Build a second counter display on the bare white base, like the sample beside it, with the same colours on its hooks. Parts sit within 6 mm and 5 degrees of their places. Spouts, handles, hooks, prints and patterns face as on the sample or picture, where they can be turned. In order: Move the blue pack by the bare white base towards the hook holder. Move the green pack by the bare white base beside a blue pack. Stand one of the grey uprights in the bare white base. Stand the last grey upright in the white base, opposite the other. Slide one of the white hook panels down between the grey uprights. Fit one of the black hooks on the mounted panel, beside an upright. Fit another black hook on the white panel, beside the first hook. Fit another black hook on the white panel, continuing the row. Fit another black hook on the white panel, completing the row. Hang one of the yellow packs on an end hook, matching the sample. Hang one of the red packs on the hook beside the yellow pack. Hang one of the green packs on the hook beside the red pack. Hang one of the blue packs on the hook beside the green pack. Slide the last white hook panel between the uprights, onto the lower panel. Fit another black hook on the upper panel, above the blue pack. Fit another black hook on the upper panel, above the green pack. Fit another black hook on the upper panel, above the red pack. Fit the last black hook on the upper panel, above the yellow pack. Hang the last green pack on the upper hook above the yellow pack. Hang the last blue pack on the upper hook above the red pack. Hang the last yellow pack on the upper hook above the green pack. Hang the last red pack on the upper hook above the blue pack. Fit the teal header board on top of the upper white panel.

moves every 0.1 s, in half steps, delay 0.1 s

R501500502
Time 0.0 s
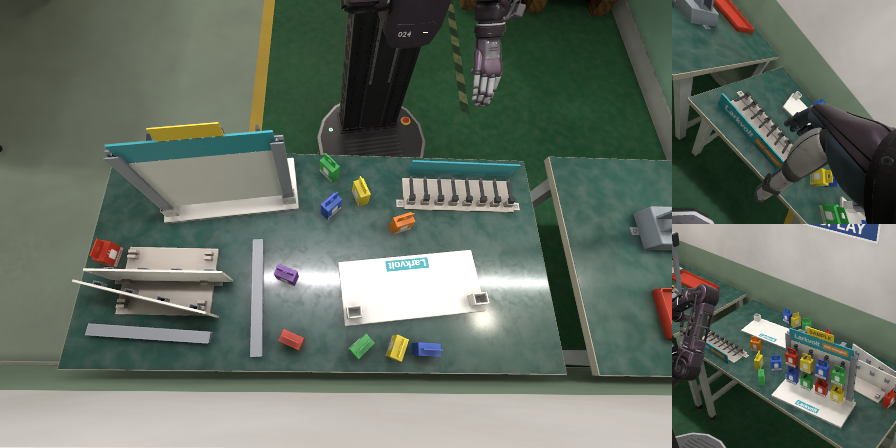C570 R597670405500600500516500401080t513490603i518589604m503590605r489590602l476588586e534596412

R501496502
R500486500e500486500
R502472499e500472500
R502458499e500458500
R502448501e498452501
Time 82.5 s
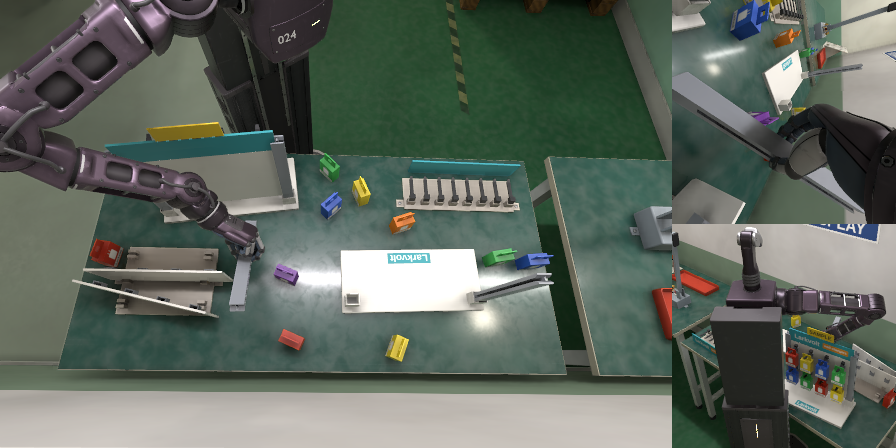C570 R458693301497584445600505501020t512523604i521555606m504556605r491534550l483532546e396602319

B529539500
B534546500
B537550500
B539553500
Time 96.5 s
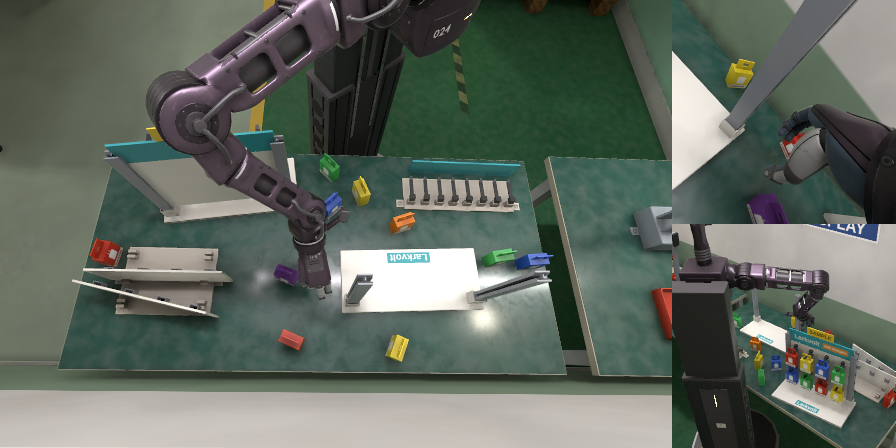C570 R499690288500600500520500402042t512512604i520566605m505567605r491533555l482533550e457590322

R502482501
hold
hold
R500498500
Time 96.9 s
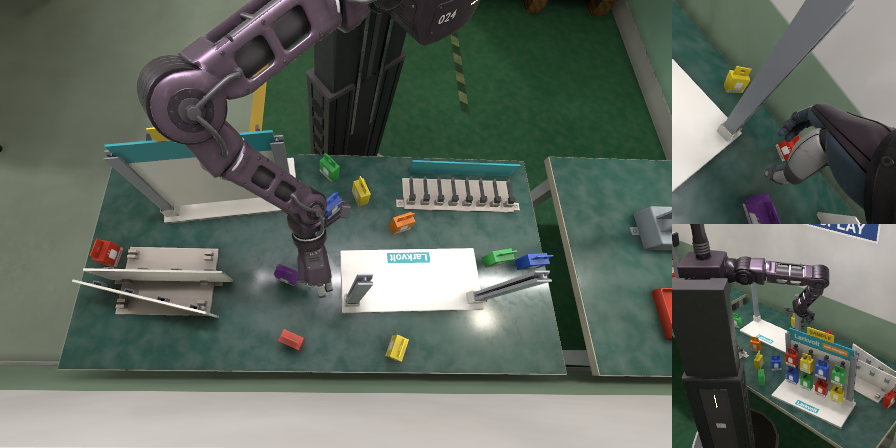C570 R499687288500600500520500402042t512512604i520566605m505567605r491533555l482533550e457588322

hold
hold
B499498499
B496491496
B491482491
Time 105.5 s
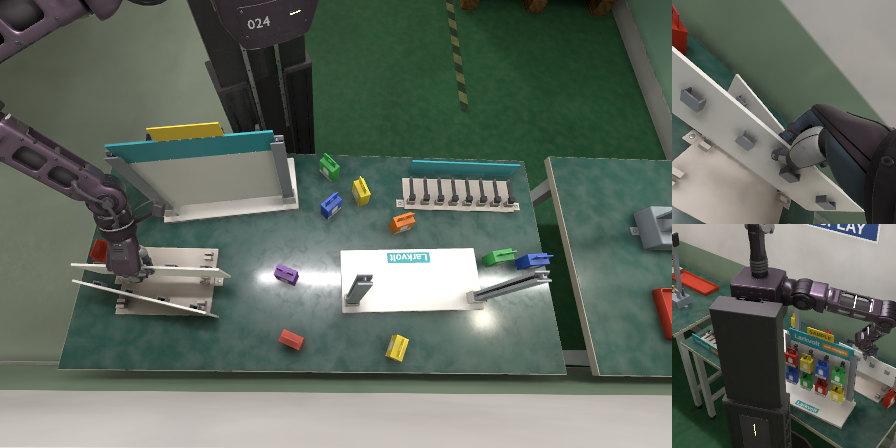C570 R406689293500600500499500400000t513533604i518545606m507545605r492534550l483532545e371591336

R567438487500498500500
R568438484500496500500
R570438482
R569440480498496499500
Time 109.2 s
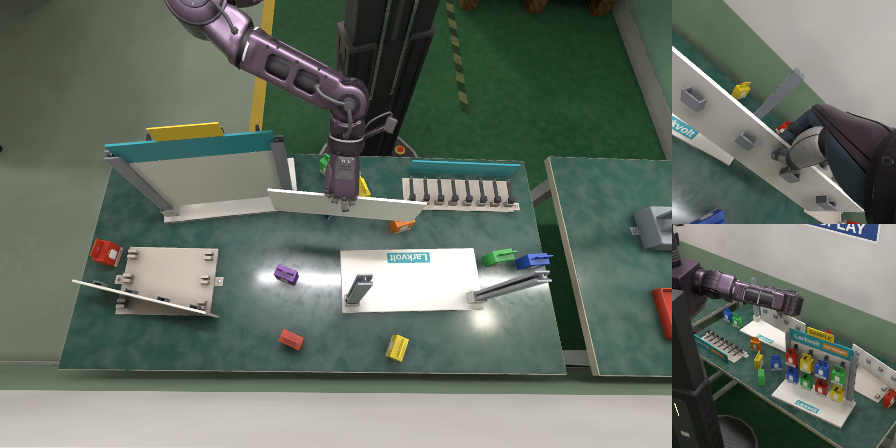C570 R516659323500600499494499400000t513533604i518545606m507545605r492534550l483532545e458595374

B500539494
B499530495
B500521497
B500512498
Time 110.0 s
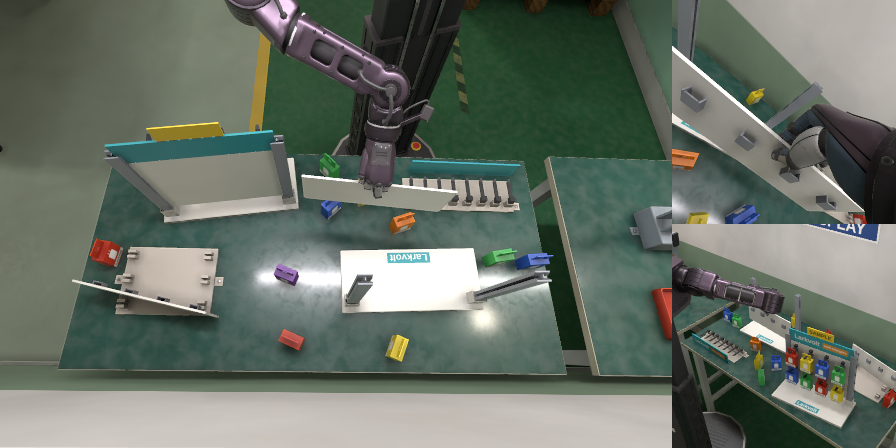C570 R527660328500600499492499400000t513533604i518545606m507545605r492534550l483532545e471595381

hold
R523494484501498498500
R538488465505498495500
R554482447506498492500
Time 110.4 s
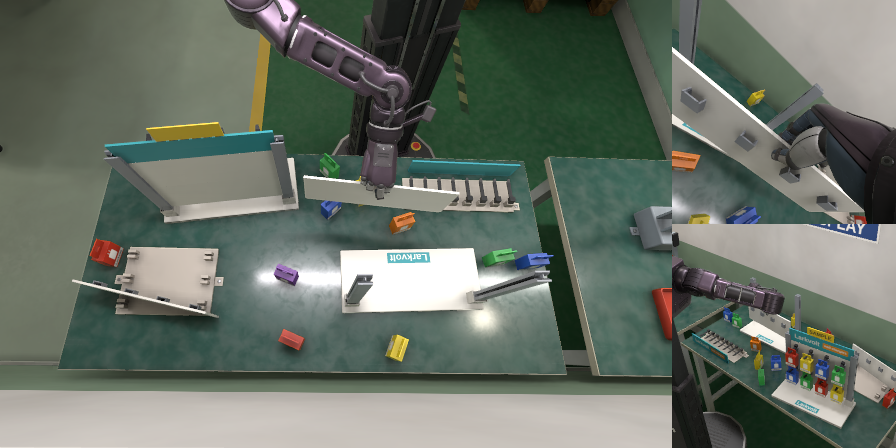C570 R531658325502600500493500400000t513533604i518545606m507545605r492534550l483532545e473597378

R559478441506496492500
R561470441505496495500
R556462444503494497500
R550452446499494498500
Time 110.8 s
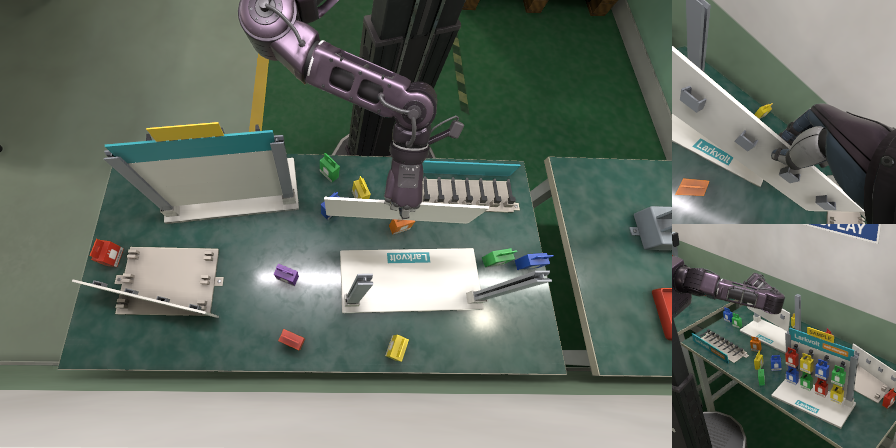C570 R542653314505600504496504400000t513533604i518545606m507545605r492534550l483532545e482603369

R544446445498492499500e536492457
R536440447494492502500e530472457
R530436449492492502500e528458458
R525430452492494502500e523454463
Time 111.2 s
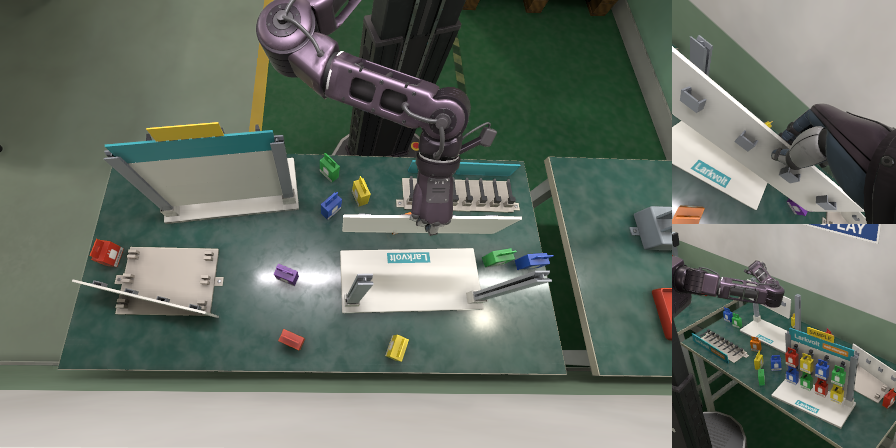C570 R549642303505600502501502400000t513533604i518545606m507545605r492534550l483532545e488599361

R521426455492496502500e522450467
R519426454493500504500e523448469
R522432451491500504500e531448467
R529448445493500504500e540454465
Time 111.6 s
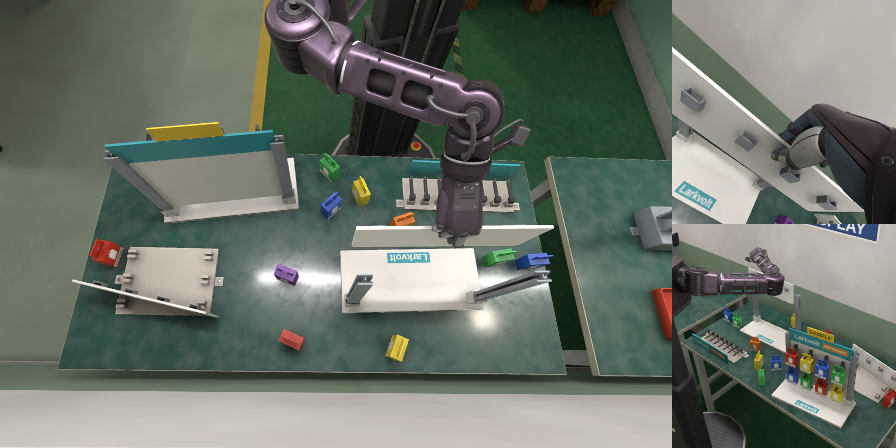C570 R554627291502600496503496400000t513533604i518545606m507545605r492534550l483532545e494589354

R536464439495500503500e549464465
R535482443497500503500
R532494455
R519500477498498501500
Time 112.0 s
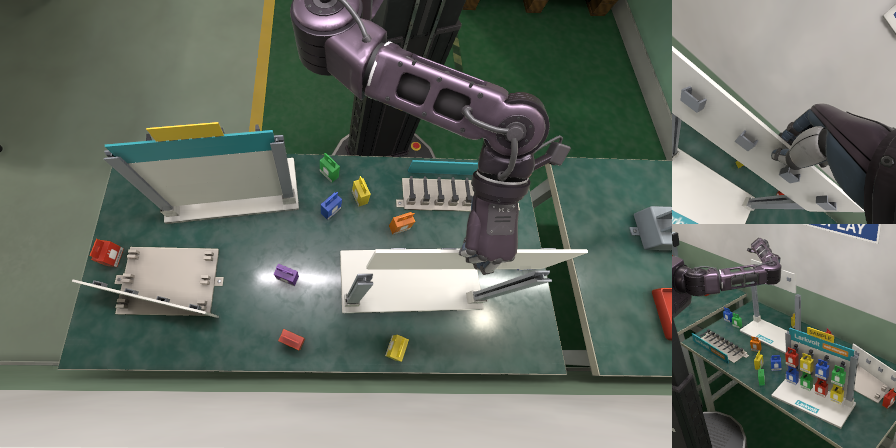C570 R560624281501600495503495400000t513533604i518545606m507545605r492534550l483532545e503585347

hold
hold
hold
hold
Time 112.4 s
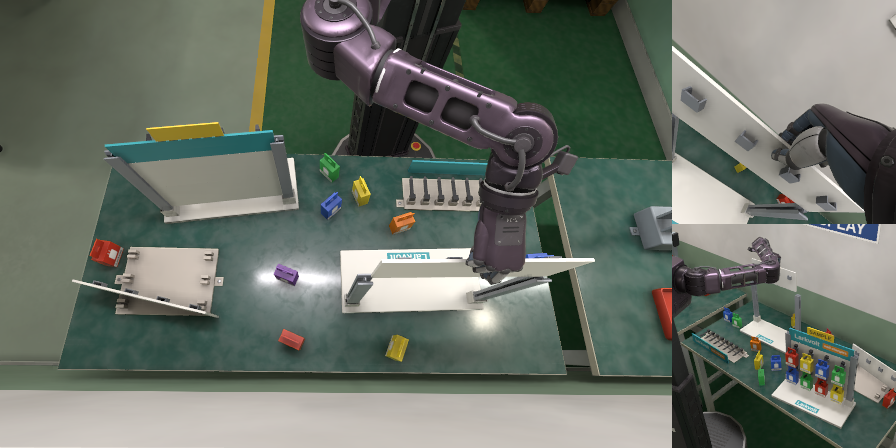C570 R560624280501600494504494400000t513533604i518545606m507545605r492534550l483532545e504585347

R503498503
R503496505
hold
hold
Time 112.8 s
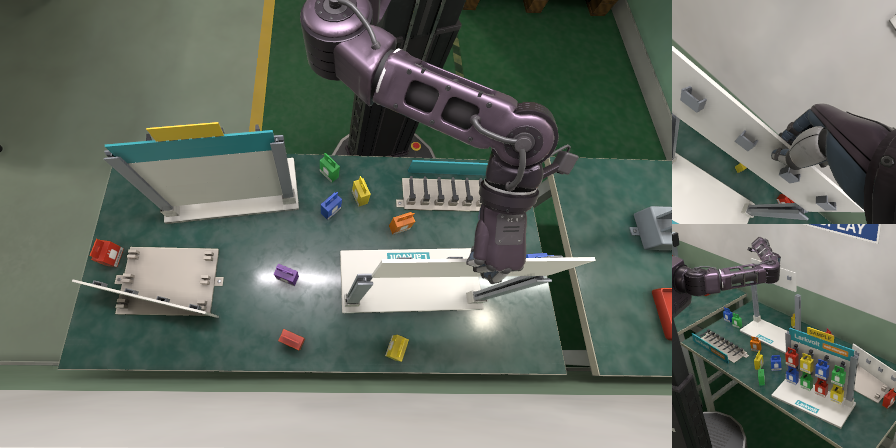C570 R560624280501600494504494400000t513533604i518545606m507545605r492534550l483532545e504585347

hold
R501498502
R499502502
R498506501
R499510502
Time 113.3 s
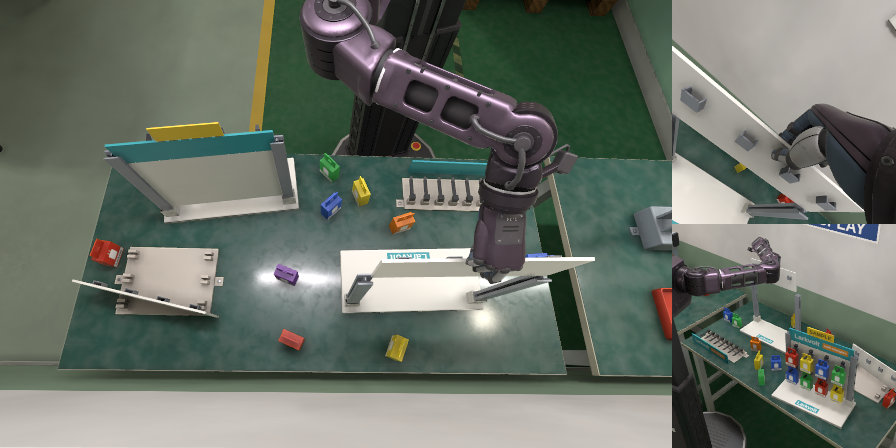C570 R560625280501600494504494400000t513533604i518545606m507545605r492534550l483532545e504585347

R499510502
R499510502
R501510502
R501510504
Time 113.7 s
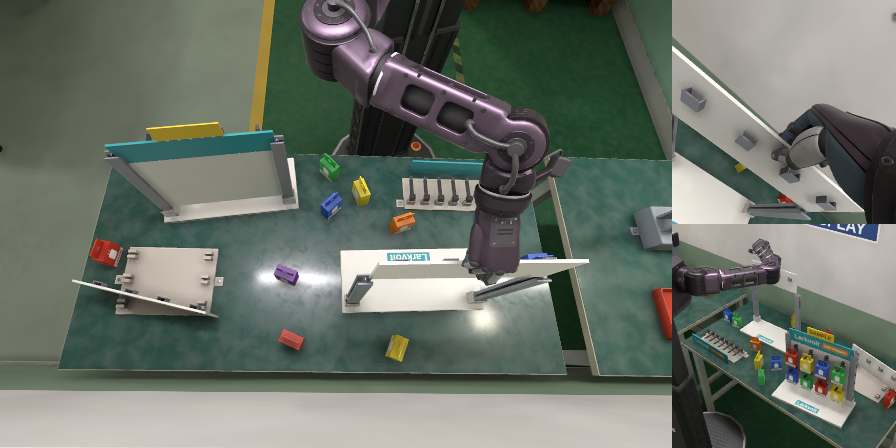C570 R559627280501600494503494400000t513533604i518545606m507545605r492534550l483532545e504586347

R503510503
R501510504
R501510504499500498500
R501510504
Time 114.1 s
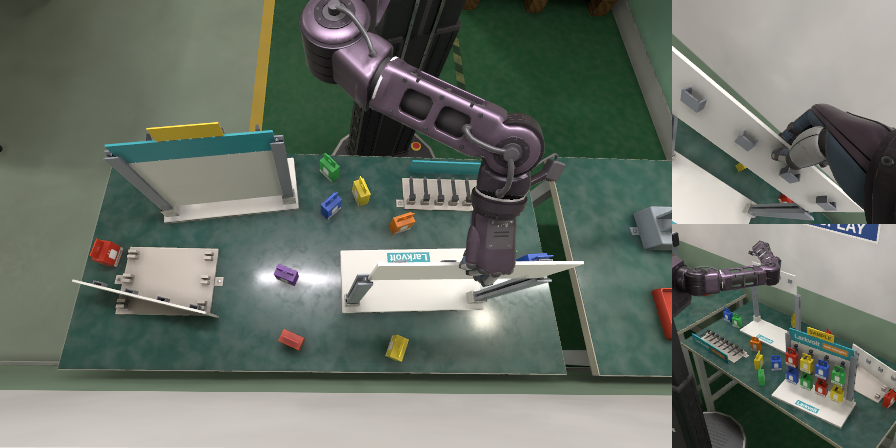C570 R560629280501600494504494400000t513533604i518545606m507545605r492534550l483532545e504588348

R502510501
R502510501
R503510503
R501506504
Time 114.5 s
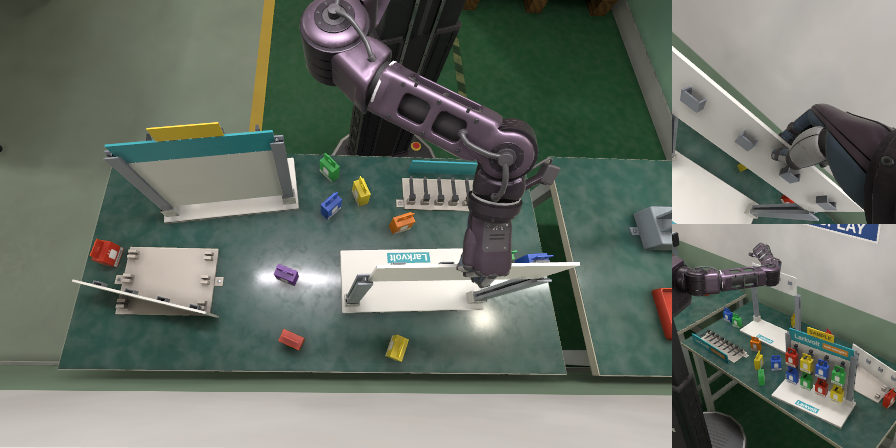C570 R560632280502600494503494400000t513533604i518545606m507545605r492534550l483532545e504589348

hold
hold
hold
hold
R503524503
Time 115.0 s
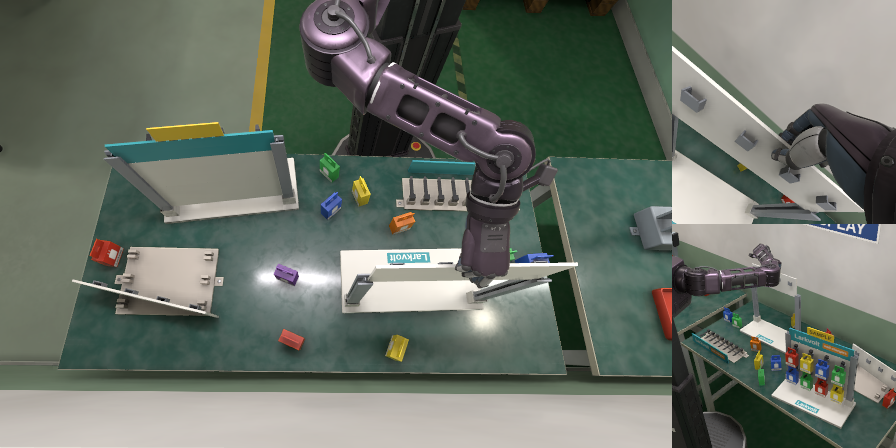C570 R560632280502600494503494400000t513533604i518545606m507545605r492534550l483532545e504589348

R501550504
R501574504
R501582502e509532502
R501588504
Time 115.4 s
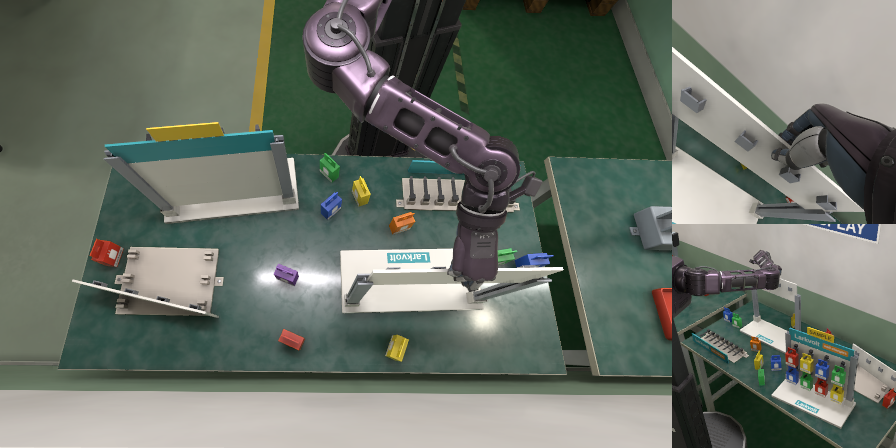C570 R560645280502600494504494400000t513533604i518545606m507545605r492534550l483532545e505595348

R501588504
R501588504500498500500
R503586503
R501586504
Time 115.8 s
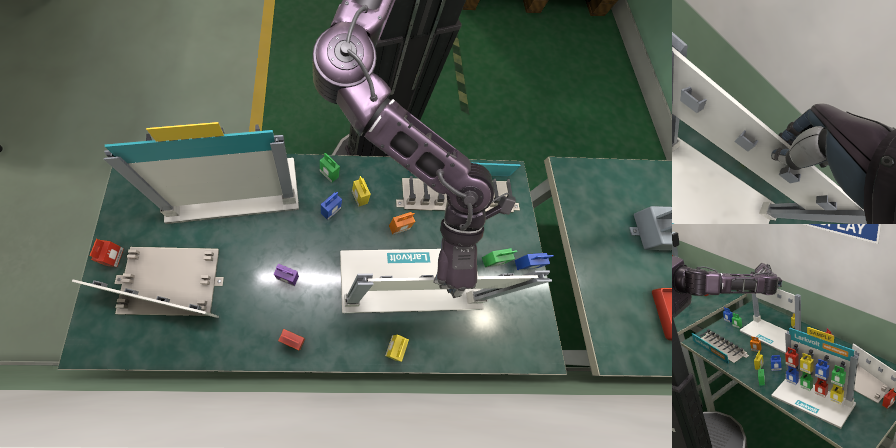C570 R559663280502600495504495400000t513533604i518545606m507545605r492534550l483532545e508603349

R501588504
R501586504e528538505
R501586504e532536504
R501580504
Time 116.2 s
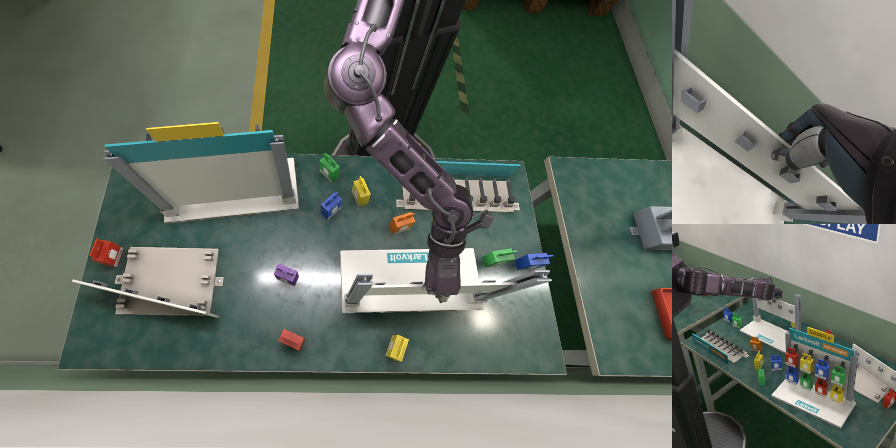C570 R560680280502600495504495400000t513533604i518545606m507545605r492534550l483532545e513611350

R501576504
R501558504
R501538502
R501516502
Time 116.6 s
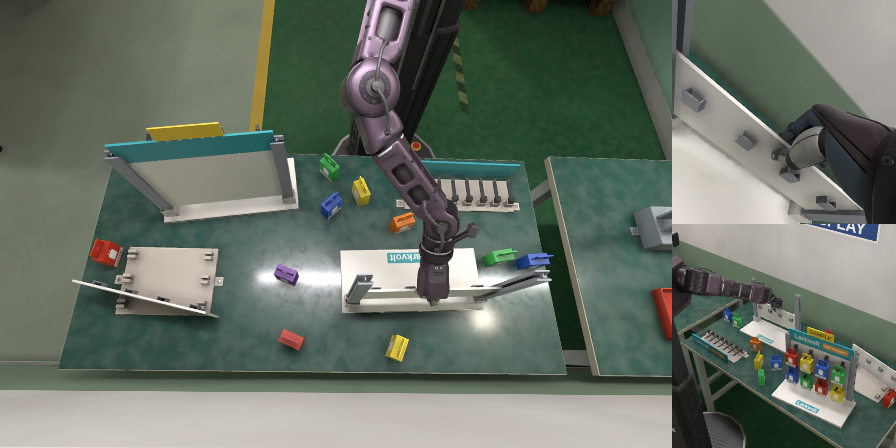C570 R559693281502600495504495400000t513533604i518545606m507545605r492534550l483532545e519617352

hold
R501498504
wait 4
R501498502
hold
R501498502
hold
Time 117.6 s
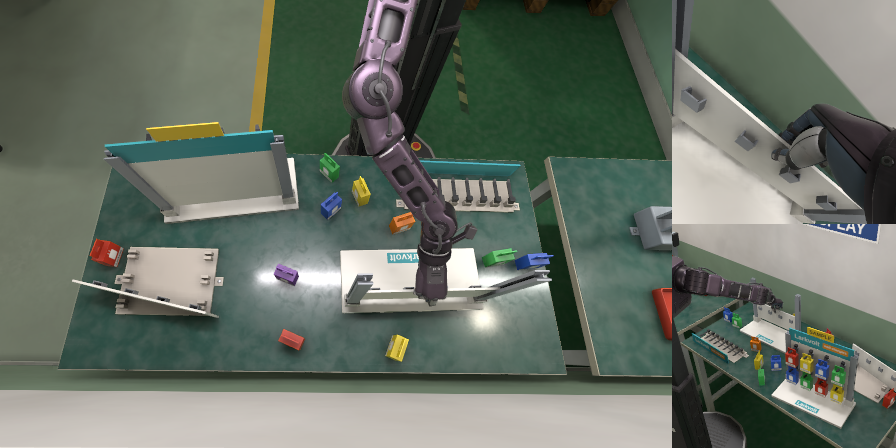C570 R559694281502600494504494400000t513533604i518545606m507545605r492534550l483532545e520618352

R501498502
hold
Rt501512496i499493498m499495498
Rt501500500i500499500m500499500
Rt500498500i500502500m500502500
Rt500496500i500504500m500504500
Rt499491500i500513500m500510500r500500501l500500501
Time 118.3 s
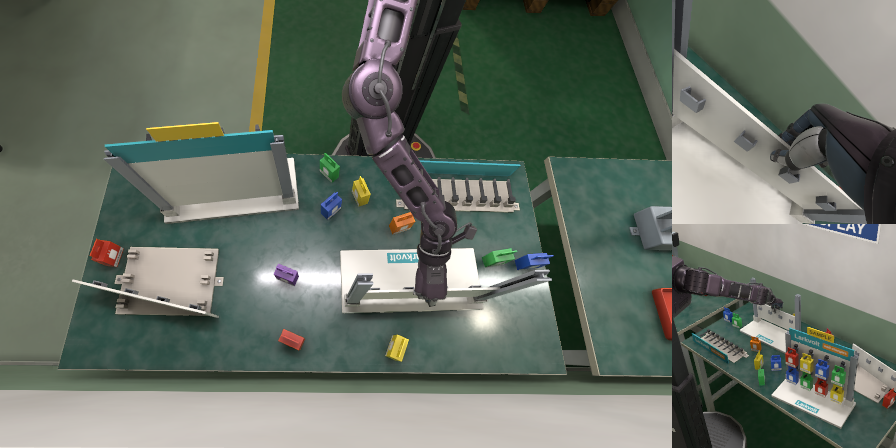C570 R559693280502600494504494400004t513530605i518546607m507547605r492534550l483532545e520617352

Rt499486499i500518498m499514500r500500503
Rt500491499i500511497m499510500l500501503
Ri501506498r500500503
Ri501500500m499501500r500501503l500500502
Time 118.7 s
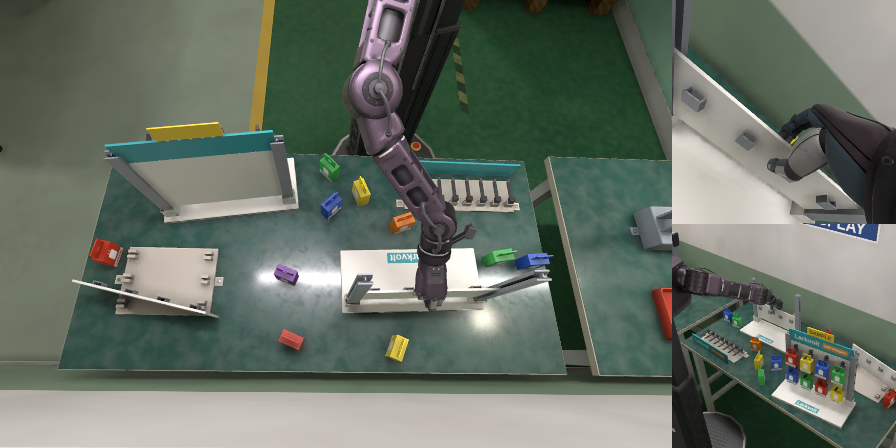C570 R559694281502600494504494400027t513519604i519560605m506559605r492533553l482533548e520618352

Rr500500502
R501486502l500500501
R501464504r500500501l500500501
R499448504
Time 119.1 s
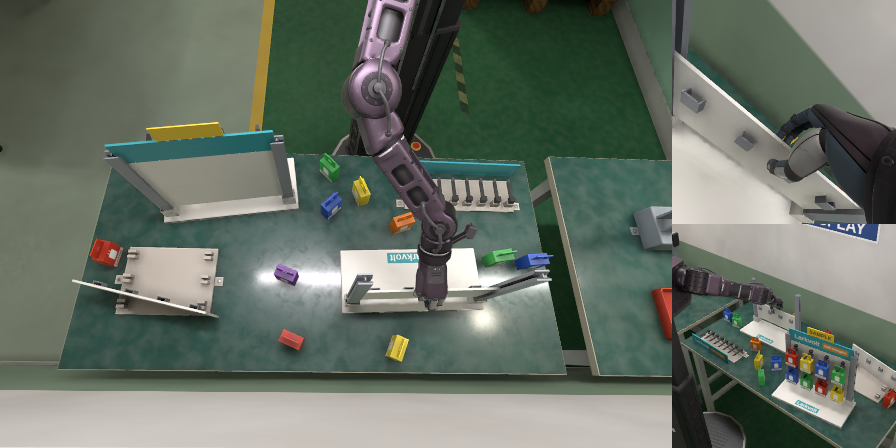C570 R559689281502600494504494400027t513519604i519559605m506559605r492534555l482532549e518616352

R500446506
R500460506501500502500
R501478504
R501494502
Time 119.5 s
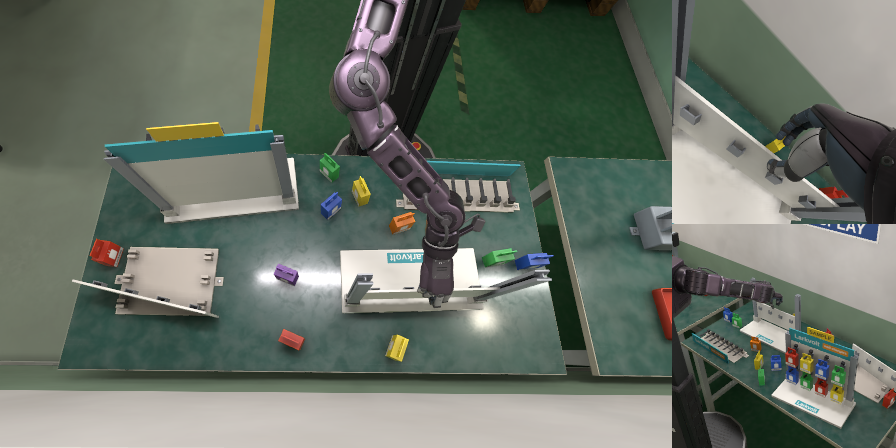C570 R559683281501600494504494400027t513519604i519559605m506559605r492534555l482532550e514613351

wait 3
Rt500497501i500504501m499497498
Rt499488502i498514502m499486489
Rt500478501i497522501m499478474
Rt500476499i495522498m500481466
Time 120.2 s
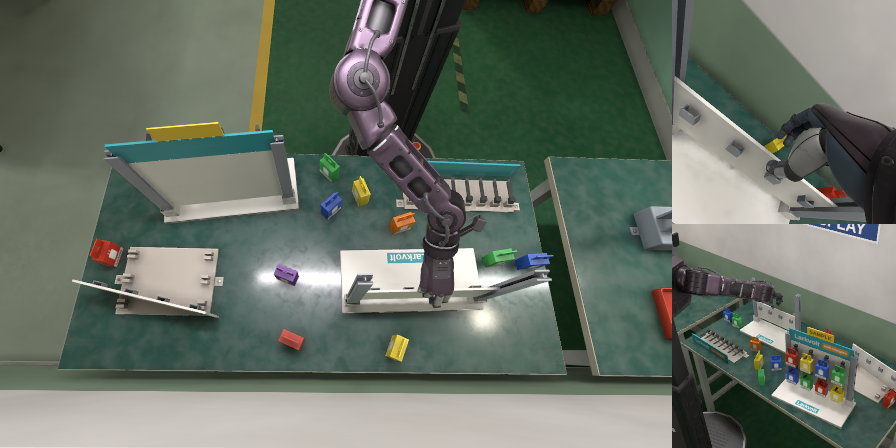C570 R559683281501600495504495400034t512513605i519568607m505551599r492534555l482532550e514613351

Rt500481497i495517496m501491472
Rm501498482
Ri498505499
Rm500500496
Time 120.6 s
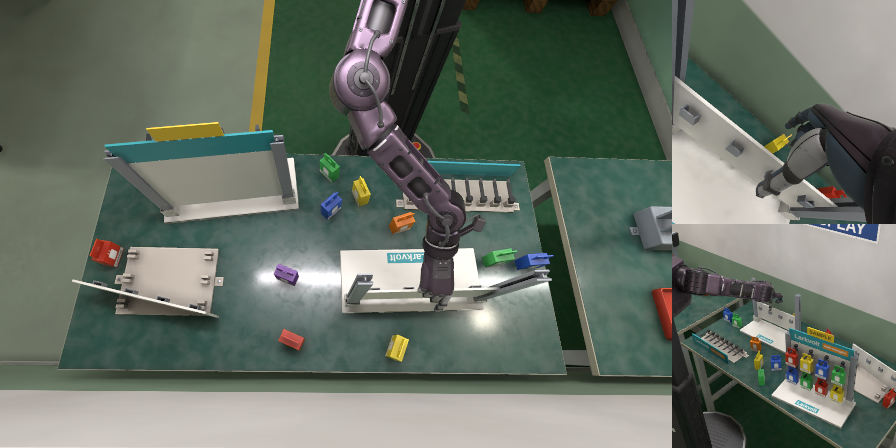C570 R559683281501600495504495400059t512491603i513588604m505537565r492534555l482532550e514613351

hold
hold
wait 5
R517500518497492503500t501511502i500489502
R536500534495482505500t501518502i500484502
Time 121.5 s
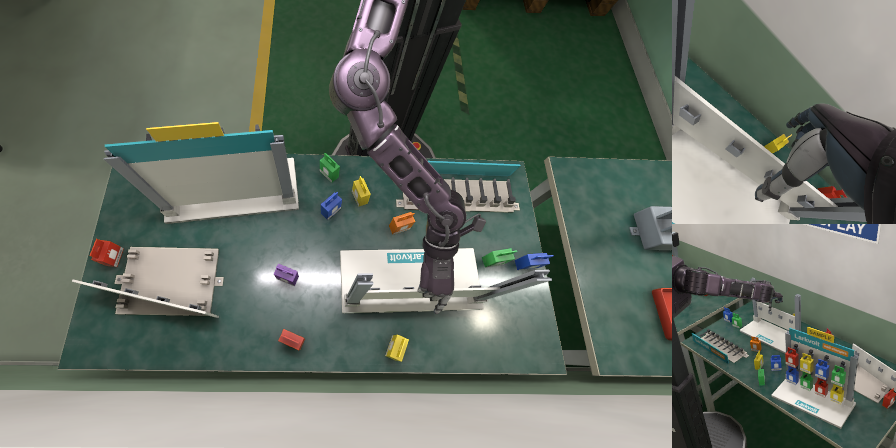C570 R559683281501600494505494400060t512490603i513589604m505537563r492534555l482532550e514613351

R555504554492474508500t500517501i499485501e499504502
R566504563490468511500t500512500i500489500
R574508570489464513500t500511500i500490500
R574510572489464513500t500513500i500489500
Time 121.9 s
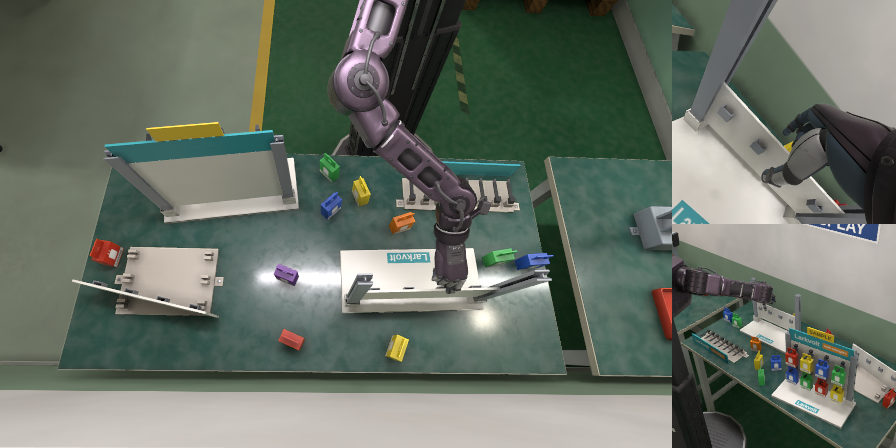C570 R570684291496599489523490403033t513508605i513571606m505537563r492534555l482532550e514614352

R572512570489464513500i500489500
R573514572489464513500t500507499i500493499m500500499l500501500
R570516571489464513500t500501500i500496500e527516501
R570518571488464511500t500506498i501491498e531516500
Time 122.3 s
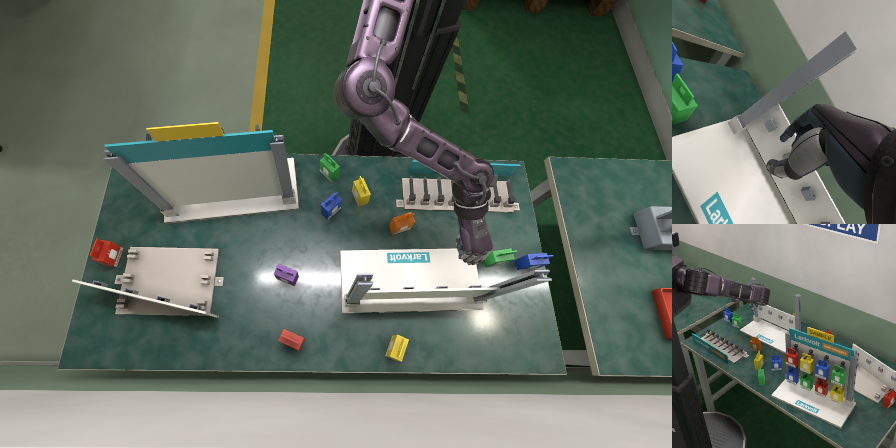C570 R584687304491597479547486413015t513520604i513559605m505537562r492534555l482533550e519619353

R568520571489464513500t501515496i502482495m500500498r500500498l500500498
R566524572491464513500t500503499i500496499m500500501r499500500l500500501
R566526572491464513500t500496501i499506501m500500501r500500501
R567530574489464513500r500500501l500500501
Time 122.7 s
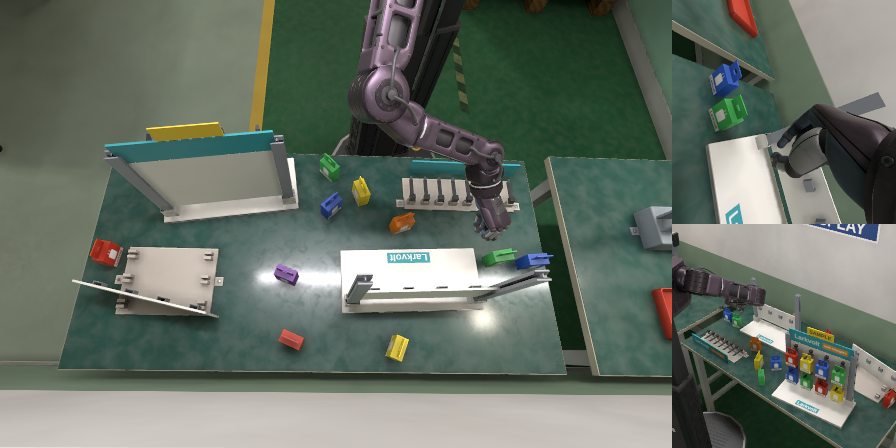C570 R597691317489595470568485428002t513528602i514549603m505536561r492534555l482533549e526623354

R566530572489464513500i499507502e550522510
R564534570489464513500e553520511
R563534568489464513500e555518513
R564536570489464513500e556522518
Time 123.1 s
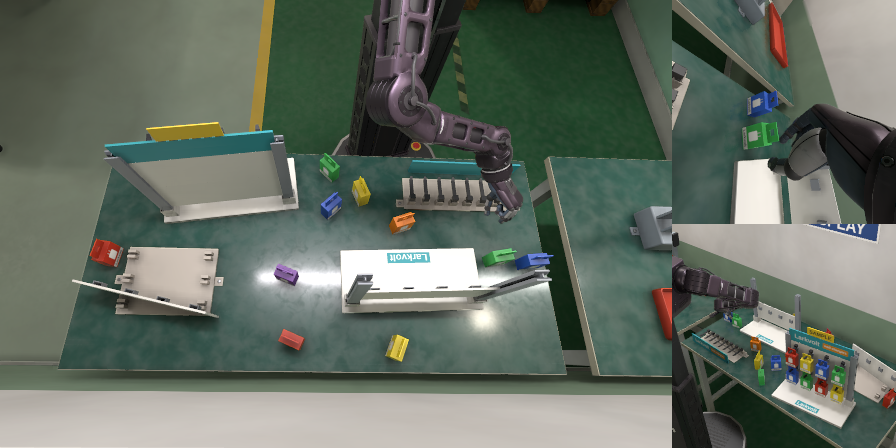C570 R610697331489591460585488448014t513521604i512558606m505537562r492534555l482533550e537627356

R563536568491464513500e557520520
R563538568491464513500e560520524
R563538566488464511500e563520527
R563540566488464511500e564518531
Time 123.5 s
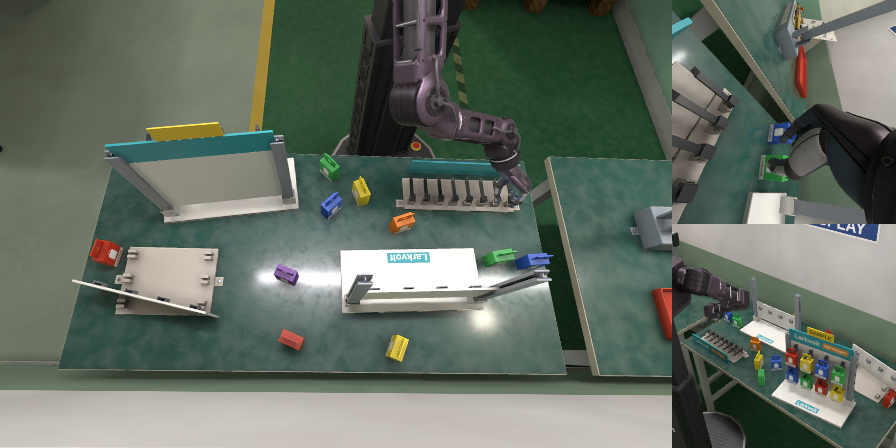C570 R622704343492587451596493471014t513521604i512559606m505537562r492534555l482533550e549632361

R558538563490466511500
R552534557491468513500
R540528543492476510500
R529520532495484505500
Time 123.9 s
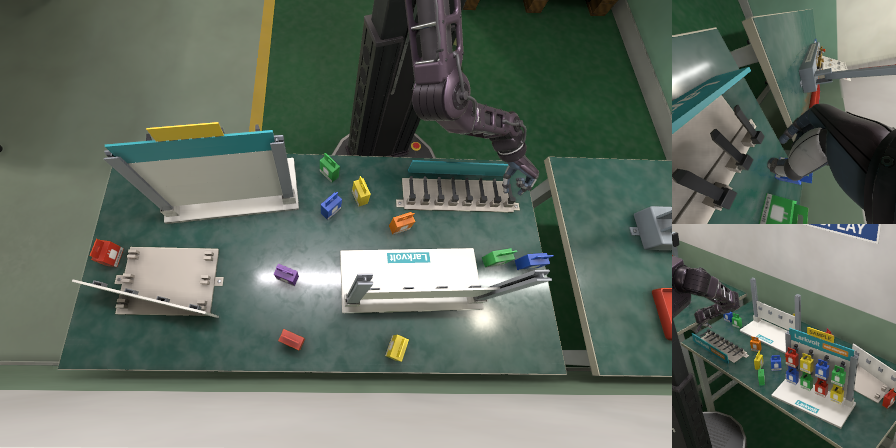C570 R633711355497583444600500494014t513521604i512559606m505537562r492534555l482533550e560635367

R517510518499490502500
hold
hold
hold
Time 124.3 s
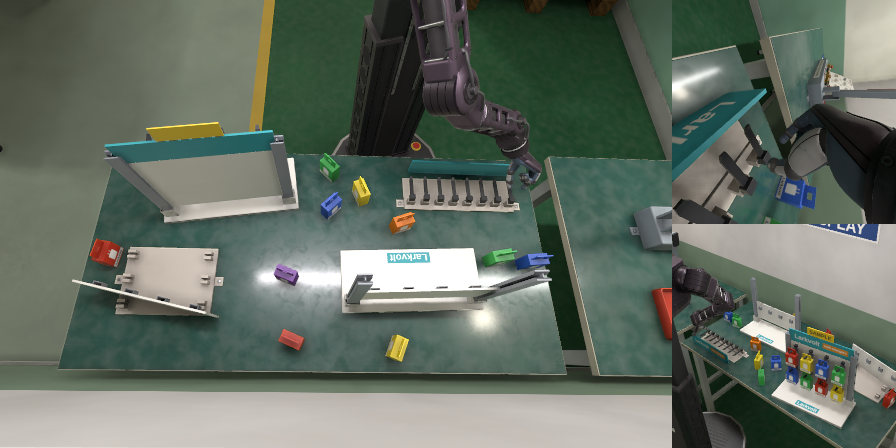C570 R636713358499582443600501500014t513521604i512559606m505537562r492534555l482533550e562635369

R500500500
R499504498
R501518487499502498500
R502534475e504522530
R501542471499502498500e504528538
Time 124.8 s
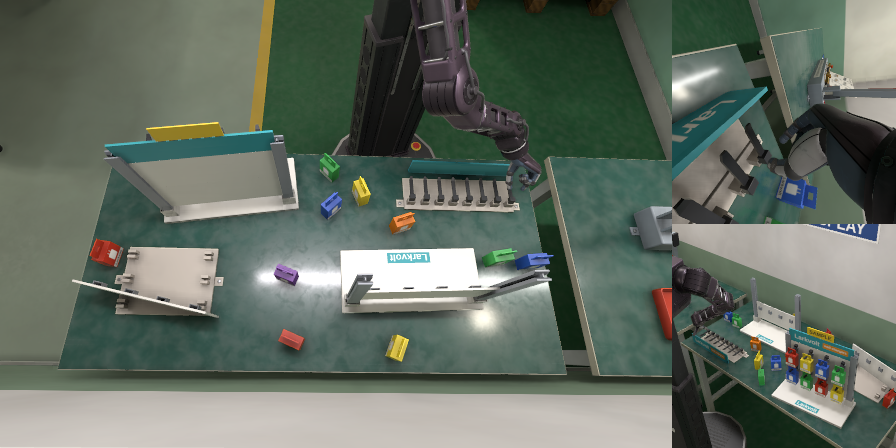C570 R636716356499582443600500499014t513521604i512559606m505537562r492534555l482533550e562637371

R498538476e506524538
R498524486e507514525
hold
hold
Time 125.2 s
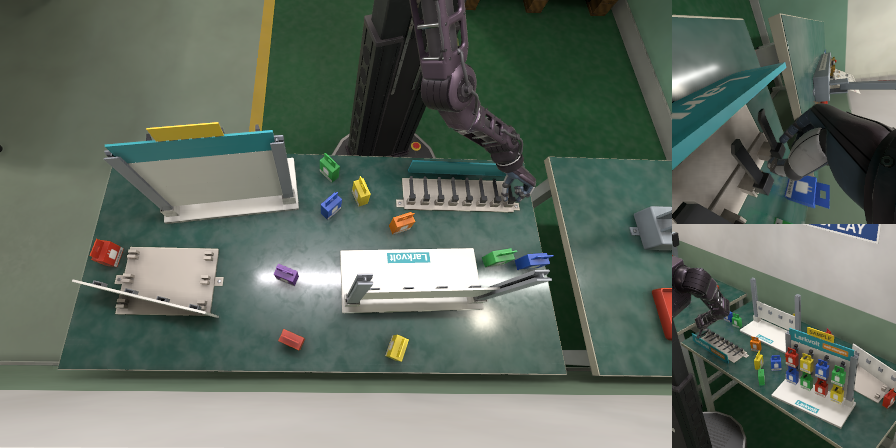C570 R636722352499582443600500498014t513521604i512559606m505537562r492534555l482533550e563640376

hold
Rt500504501i501493500
hold
Rt500504500i501493499
Rt499506500i500493500
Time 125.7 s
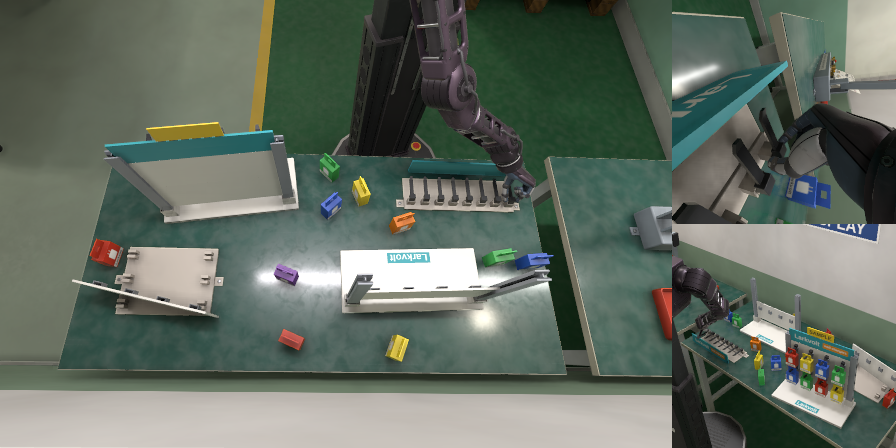C570 R636722352499582443600500499008t513524605i513552606m505537562r492534555l482533550e563640376

Rt499506500i500494500
Rt500501500i500499500
Rt502508497i502490496m500500499r500500499
Rt502517493i503482492m500500497r500500497l501500498
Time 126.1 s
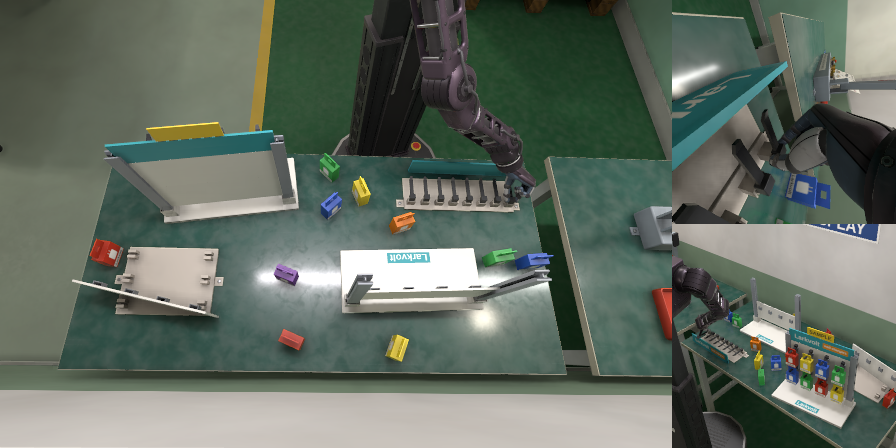C570 R636722352499582443600500499006t512525605i513551606m505537562r492534555l482533550e563640376

R500496500t503524490i505477489
R500480500i504478489m500500497
R498460499i505477489m500500497r500500498l501500498e471496477
R491446490r500500498
